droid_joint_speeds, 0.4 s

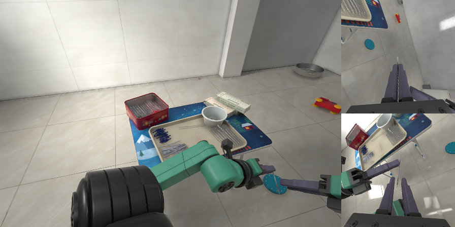R joints 110 -1 -120 70 156 -40 172, 484 178 610, -7 66 -75, 71 -49 -50, 16. L joints -20 27 16 130 -153 47 80, 496 243 587, 90 -2 -43, 41 -28 87, 2. Torso joints 402. Camera 89 80 1048, 33 72 -61, 91 -42 0

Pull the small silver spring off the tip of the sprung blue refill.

[-0.04, -0.06, -0.04, 0.03, -0.02, 0.10, 0.05, 0.80, 0.00, 0.00, 0.00, 0.00, 0.00, 0.00, 0.00, 1.00, 0.000]
